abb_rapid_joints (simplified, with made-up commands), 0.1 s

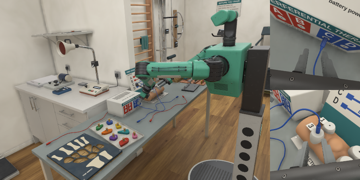R joints 84 50 -113 96 -95 4 -19, 693 -177 141, 56 65 -51, 82 -52 24, 28. L joints 93 27 -122 94 55 -58 99, 691 162 93, 49 12 -86, 26 -97 1, 28. Torso joints 716. Base. Camera -245 1338 747, 60 -72 -34, -79 -61 -8
T_ROB_R: MoveAbsJ [84.0,50.1,-112.8,96.2,-94.7,4.0,-19.2], v10, fine, tool0;
T_ROB_R: g_MoveTo 28.0;
T_ROB_L: MoveAbsJ [92.9,27.4,-121.9,93.8,55.0,-58.4,99.4], v10, fine, tool0;
T_ROB_L: g_MoveTo 28.4;
Set_torso [715.5];
Set_base [0.0,0.0,0.0];

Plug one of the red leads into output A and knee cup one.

T_ROB_R: MoveAbsJ [87.3,51.4,-115.1,99.3,-100.3,11.0,-19.2], v150, fine, tool0;
T_ROB_L: MoveAbsJ [93.0,27.8,-121.4,95.8,55.7,-62.9,105.6], v100, fine, tool0;
Set_torso [718.3];
Set_base [-0.1,0.0,0.0];
